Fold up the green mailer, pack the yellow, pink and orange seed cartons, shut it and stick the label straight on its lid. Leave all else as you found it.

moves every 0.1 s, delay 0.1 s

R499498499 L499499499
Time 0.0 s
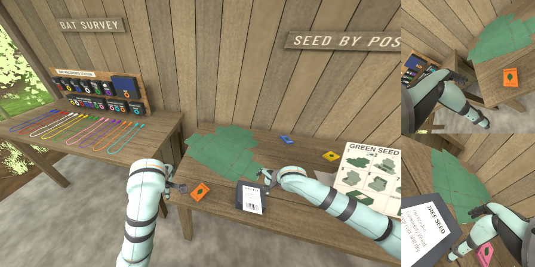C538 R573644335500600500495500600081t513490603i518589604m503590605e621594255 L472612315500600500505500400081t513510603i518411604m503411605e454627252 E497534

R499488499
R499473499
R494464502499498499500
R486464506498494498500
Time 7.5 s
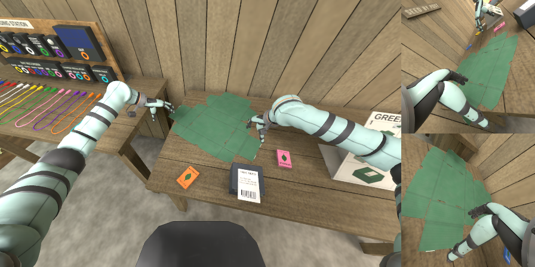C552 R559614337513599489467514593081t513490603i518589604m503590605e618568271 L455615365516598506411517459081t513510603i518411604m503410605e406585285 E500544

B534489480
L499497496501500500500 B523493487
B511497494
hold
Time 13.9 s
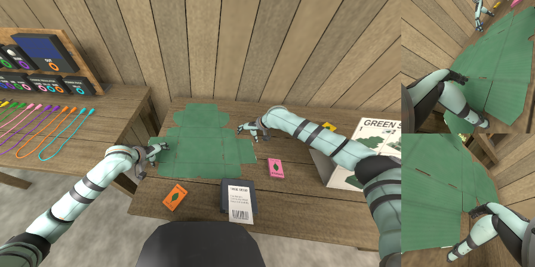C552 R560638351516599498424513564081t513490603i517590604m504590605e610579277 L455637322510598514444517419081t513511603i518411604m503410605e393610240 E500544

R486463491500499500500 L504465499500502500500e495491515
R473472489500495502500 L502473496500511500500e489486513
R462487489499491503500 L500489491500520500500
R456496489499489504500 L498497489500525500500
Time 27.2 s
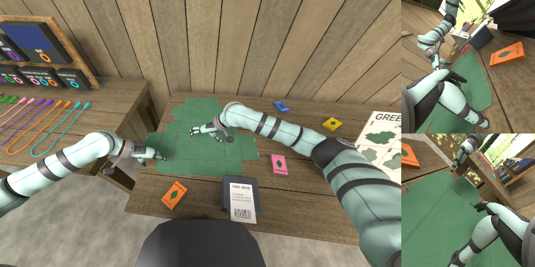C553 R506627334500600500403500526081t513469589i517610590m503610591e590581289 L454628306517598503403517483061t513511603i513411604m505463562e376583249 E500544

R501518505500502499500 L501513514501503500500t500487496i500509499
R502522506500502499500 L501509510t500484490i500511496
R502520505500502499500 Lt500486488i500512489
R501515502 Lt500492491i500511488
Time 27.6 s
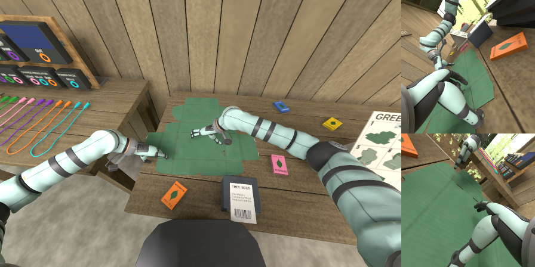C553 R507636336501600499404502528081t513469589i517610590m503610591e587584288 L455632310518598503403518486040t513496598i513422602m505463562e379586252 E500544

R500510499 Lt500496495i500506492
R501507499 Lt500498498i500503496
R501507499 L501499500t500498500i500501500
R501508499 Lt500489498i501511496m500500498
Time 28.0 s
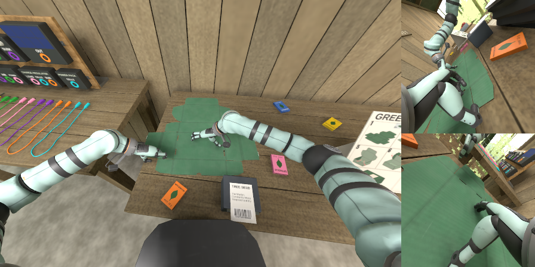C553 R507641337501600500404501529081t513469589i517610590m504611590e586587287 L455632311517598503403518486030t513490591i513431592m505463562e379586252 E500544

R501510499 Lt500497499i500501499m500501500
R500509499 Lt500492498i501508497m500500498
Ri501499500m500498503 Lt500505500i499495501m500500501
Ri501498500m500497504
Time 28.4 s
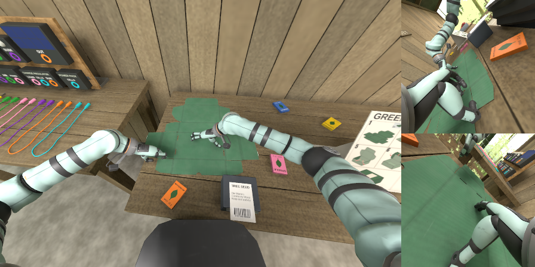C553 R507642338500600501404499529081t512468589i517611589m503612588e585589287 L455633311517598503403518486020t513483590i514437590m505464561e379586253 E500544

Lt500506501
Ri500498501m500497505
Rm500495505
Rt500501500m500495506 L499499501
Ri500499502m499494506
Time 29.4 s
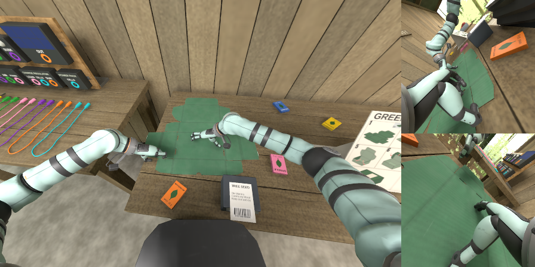C553 R506642338499600501404498529081t513469588i518610590m504613589e586589287 L454633312517598503403518486028t513489591i513433591m505463562e379586253 E500544

Rt501501502 L504513500
Rm499490507 L506517500
Ri501499501 L505515500
Rm499490507 L505509500
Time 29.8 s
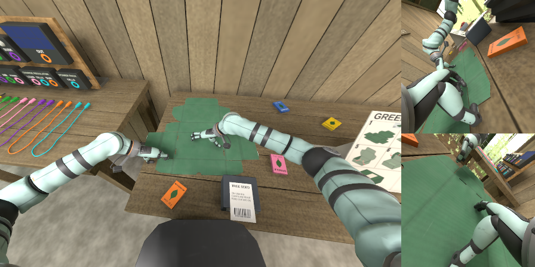C553 R506642338499600501404498529081t513468588i518610590m504613590e586589287 L456638312517598503403518486028t513489591i513433591m505463562e381590253 E500544

Rm499489507 L506503500
L505500501
Rt500502502m499488507 L505499500
L504496500500500498500
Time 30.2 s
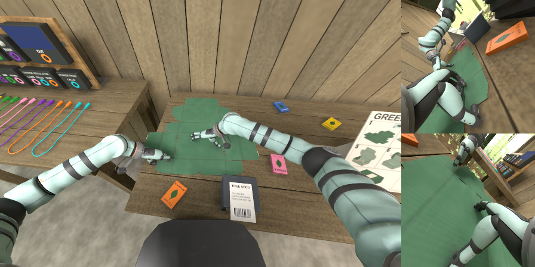C553 R507641338499600501404498529081t513468589i518610590m503613590e586589287 L458640312517598503403517486030t513490591i513433591m505463562e382591254 E500544

Rm500488507 L503492500500500496500
L503487500501500492500t500497499
Ri500500499m500488507 L504483500502500487500
L505481499502500484500t500496498
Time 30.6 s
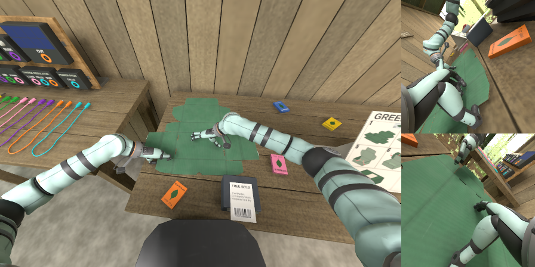C553 R507641338499600501404498529081t513469589i518609590m503612590e586589287 L459636312526597504404526487031t513491592i513433591m505463562e382592251 E500544

Rm500488507 L507480500502500482500t500495498
Ri500501500m500488507 L511479500502500485500
L517480500501500490500t499496498
Rt502502502 L524483500500500494500
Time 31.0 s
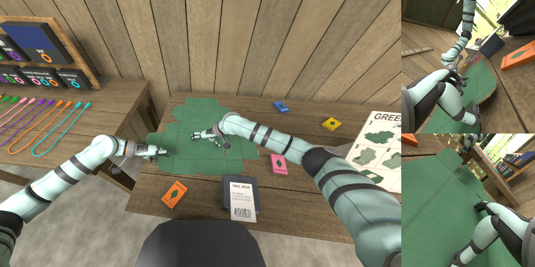C553 R507641338499600501404498529081t512469589i518610590m503611590e586589287 L462627312546588507413547488028t514488590i513432591m505463562e383595248 E500544

L530488500
L533495500500500500500t499501500
Rm501487507 L534503500500500502500t499503501
Rt503502502 L533510500499500505500t498506501
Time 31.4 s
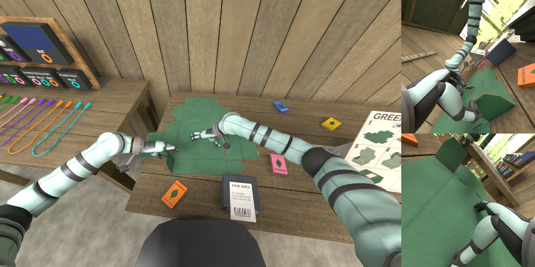C553 R506641338499600501404498529081t512469589i518610590m503612590e585589288 L474622311547588508413548488023t513483589i513432591m505463562e386597255 E500544

L531512500498500509500t499504501
L527515499498500513500t499504500
L522518499498500516500t500503500
L517520500498500515500
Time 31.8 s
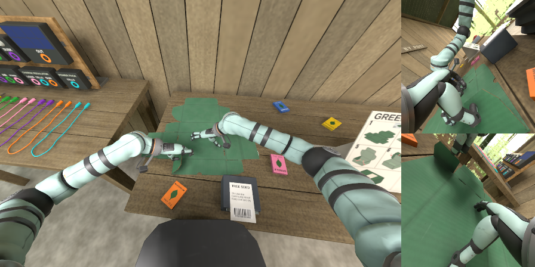C553 R506641338499600501404498529081t513469589i518610590m504611590e586589287 L486629311533594505407533487028t512489590i513432591m505463562e394596265 E500544

Rm500486508 L513520500499500512500t501501500
L505504500499500508500
L494475500t501501500
L483460500t501500500
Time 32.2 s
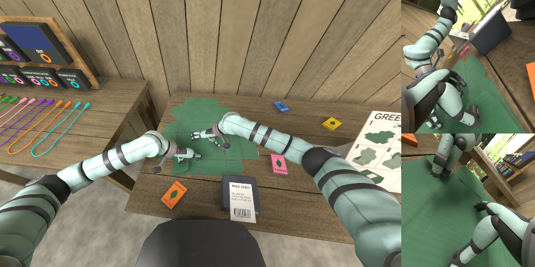C553 R506641338498600501404498529081t513469589i518610590m504611590e585589287 L490635311518598503403518486029t512490591i513432591m505463562e397596270 E500544

L474461502
L470470510t500499500
L470481523
Rm500485508 L473491534
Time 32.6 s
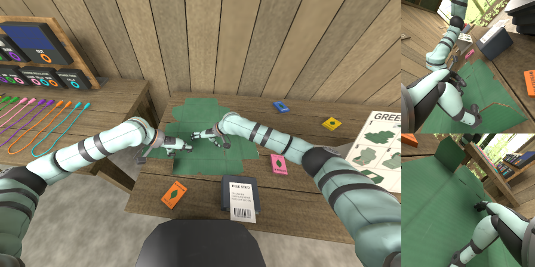C553 R506641338498600501404498529081t513469589i518610590m503611590e586589287 L480619313517598503403517486029t513490591i513432591m505463562e389584271 E500544

L477500540
L479504542
L480505542
L480506542
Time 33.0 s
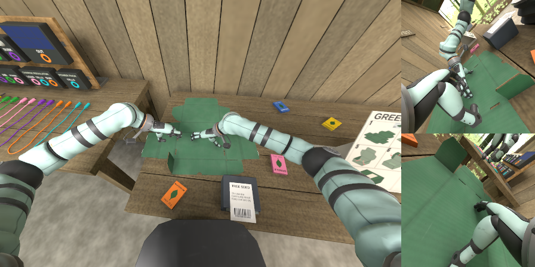C553 R506641338498600501404498529081t513469589i518610590m503611591e586589287 L468618332518598502403518486029t513489591i513432591m505463562e391581275 E500544

L481506543
L482509543
L484515542
L488522540
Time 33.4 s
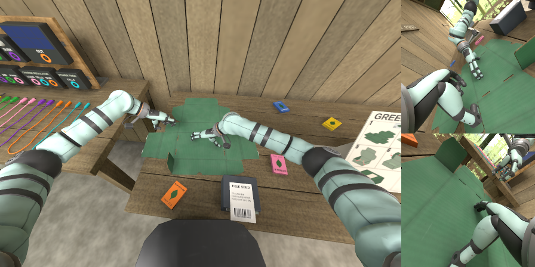C553 R506641338498600501404498529081t513469589i518610590m503611591e586589287 L460621348518598502403518486029t513489591i513432591m505463562e398581282 E500544

L492528537
Rm500484508 L496524526
L500512511
hold
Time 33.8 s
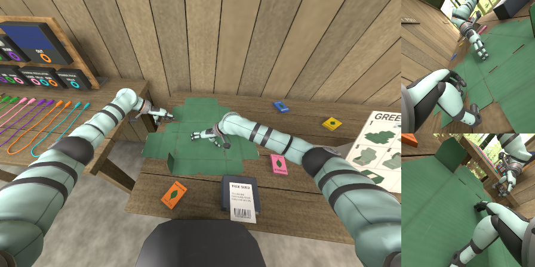C553 R506641337498600501404498529081t513469589i518610590m504611591e586589286 L456632363519598502403519486029t513489591i513432591m505463562e415581291 E500544

L500500499
hold
L502505499
Rt502502503m500484507 L505513499500499501500
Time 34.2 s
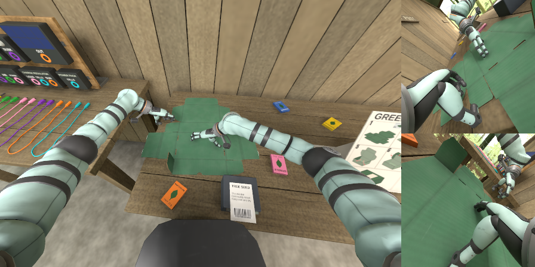C553 R506641337498600501404498529081t513469589i518610590m503611591e586589287 L456632364518598503403518486029t513489591i513432591m505463562e416581292 E500544

L506517499
L504515499
L505510499
L506503499
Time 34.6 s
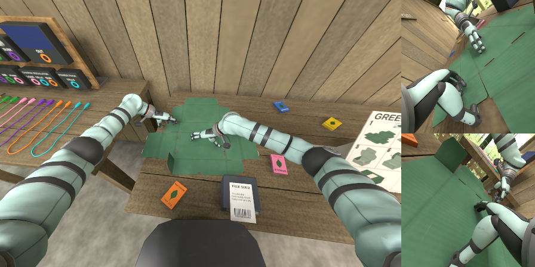C553 R506641337499600501404498529081t513469589i518610590m503611590e586589287 L458639364517599503403517485029t513489591i513432591m505463562e419583292 E500544

Rt502502502m501484508 L506499499
L505499500
L504497500500500498500
L503492499501500495500t501498499
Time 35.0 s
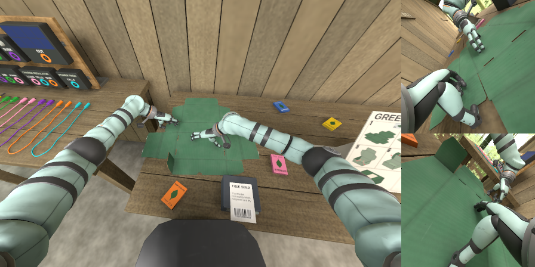C553 R506641338499600501404498529081t513469589i518610590m503611590e586589287 L460640364517599503403517485030t512491591i513432591m505463562e421584292 E500544

Rt502501502 L503487499501500491500t501497499
L503483499502500487500
Rt502501501 L506480499502500484500t501496498
L508479499502500483500
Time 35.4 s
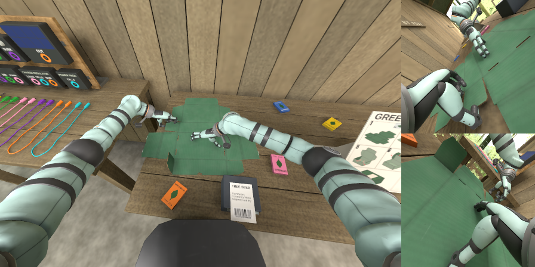C553 R507641337499600501404499529081t513469590i518610590m503611591e586589287 L461634364532595505406532486031t512491591i513432591m505463562e418585290 E500544

L513479499502500485500t502495498
Rt501501501 L518480499502500490500
Rt500501501 L524484499501500494500
L529488499
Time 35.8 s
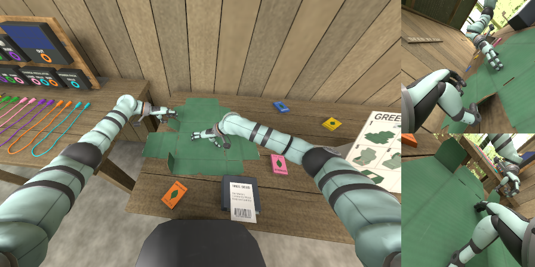C553 R507641338498600501404498529081t514469589i518610590m503609591e586589287 L465625364547588508413548487026t512487590i513432591m505463562e417586290 E500544

L533495499500500500500t502502500
Rt500501501m501486508 L535503500499500502500t502503501
L534511500498500505500t501506501e516499506
L531516499498500509500t501508501e516496507
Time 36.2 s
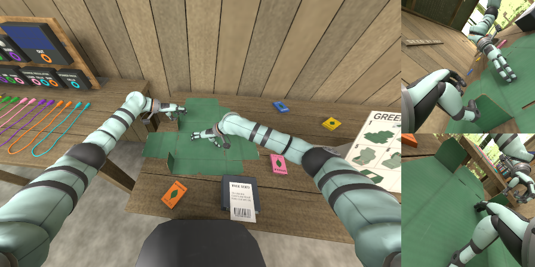C553 R506641338498600501404498529081t514469589i518610590m503610591e586589287 L479623364546589507412546487024t514485589i513432591m505463562e422587291 E500544

Rt499501501 L526515500499500513500t500505501
Rt499501500m500486507 L522518499498500516500
Rt498501500m500487507 L518520499498499515500t499502500
L513520500498499512500
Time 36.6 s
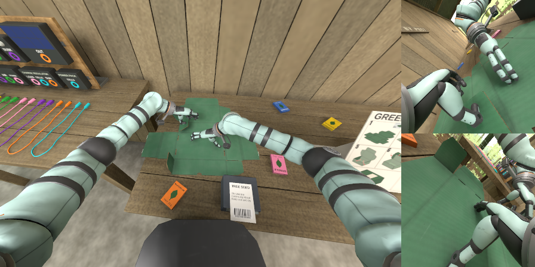C553 R506641337498600501404498529081t514469589i518610590m504610591e586589287 L490631363527596504405527486030t514491591i513432591m505463562e430584294 E500544

Rt499501501 L504505500499500508500
Rt500501501 L494477500t499500500
L482459500
L470458499t499499500
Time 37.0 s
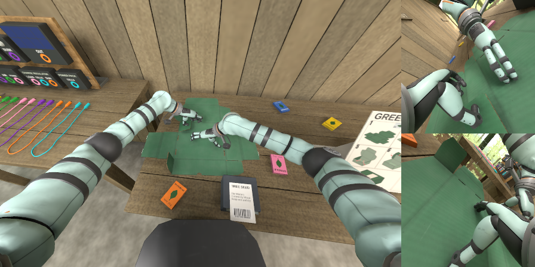C553 R506641337498600501404497529081t514469588i518610590m504610591e585589286 L489628363517598504403517485030t513491591i513432591m505463562e426580295 E500544

Rm500488507 L462468494499501500500t500498500
L456482487499502500500
L453493481499502499500e459499483
Rt499501502 L452501476499503499500
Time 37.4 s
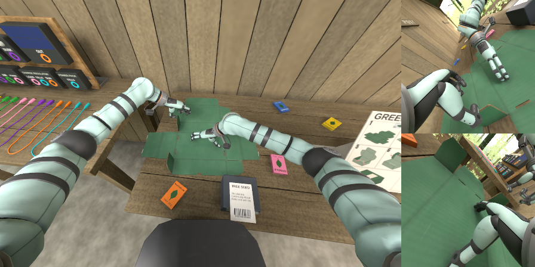C553 R506641337498600501404497529081t514469588i518610590m504610591e586589286 L475617360517599503402517486029t513489591i513432591m505463562e414578293 E500544

L452505475499504500500
L453506475499504500500
Rt499501501m500489506 L454509475499503500500
L455513475500503500500
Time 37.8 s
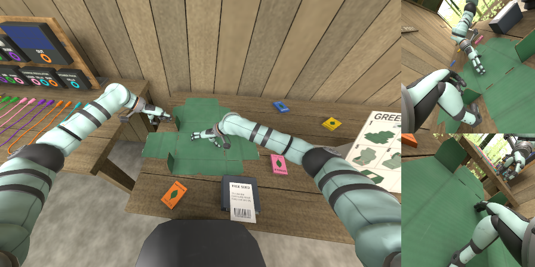C553 R506641338498600501404498529081t513469589i518610590m503610591e586589287 L451619348517599502402517491028t513489591i513432591m505463562e393579279 E500544

Rt498501501 L461522476
L470534479499501499500
Rm501489506 L480531485
L492515494
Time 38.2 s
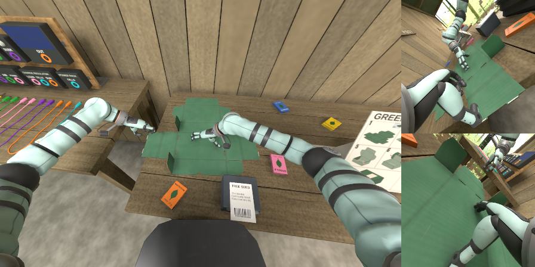C553 R506641338498600501404498529081t513469589i518610590m503610591e586589287 L437629339518598502402518493028t513489591i513432591m505463562e387582270 E500544

L499503499
Rm501490506
Rt499501500
hold
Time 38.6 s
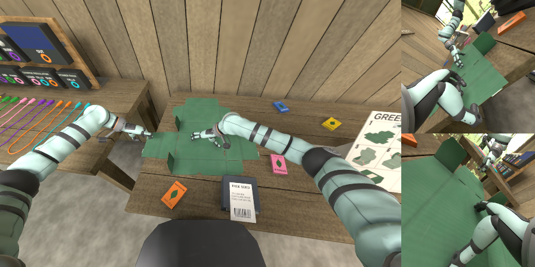C553 R506641338498600501404498529081t513469588i518610590m504610591e586589287 L434633337518598502402518493028t513489591i513432591m505463562e387584269 E500544

hold
L501500501
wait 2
Rt500501502
Rm500491507
L501501500500500499500
Rt499501501m500491506 L503508500500501494500
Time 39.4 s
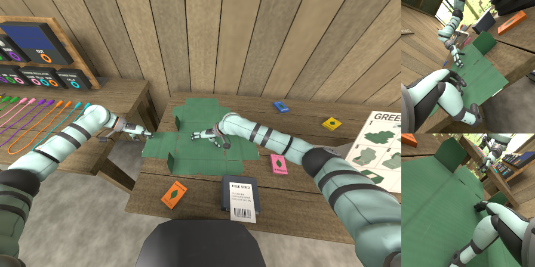C553 R506641338498600501404498529081t513469589i518610590m504610591e586589287 L434633337518598502402518493028t513489591i513432591m505463562e387584269 E500544

L505516501501501488500
L504521501501500487500
L504521500501500489500
L510512500501500493500
